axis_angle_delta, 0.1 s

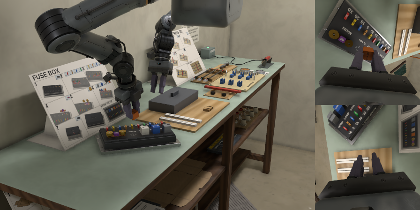R 254 -221 143, 0 41 -91, 100 -6 -2, 26. L 254 35 131, 1 -37 -93, -41 -85 33, 27. Base. Camera -314 1338 649, 32 -89 -33, -94 -34 1

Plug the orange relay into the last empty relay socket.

right position: -0.2 -6.1 0.0; rotation: -0.98 0.11 -0.15 6.8
left position: -0.1 0.3 -0.9; rotation: 0.33 0.28 0.90 22.5; gripper: 0.0
base: 0.0 0.0 0.0
